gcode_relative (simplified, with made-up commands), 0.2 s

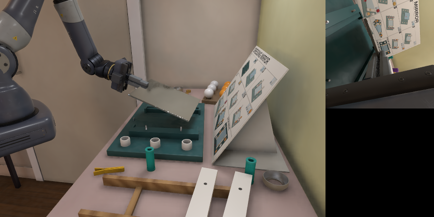R 470 -154 157, 47 -81 -34, 16 -29 94, 4. Base. Camera 33 -795 375, 58 72 -37, 76 -64 -5

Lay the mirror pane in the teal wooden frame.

G91 G1 X0.4 Y-0.2 Z-0.2 A0.0 B0.0 C0.0 S0.0
M100 (base) -10.4 -30.4 4.2
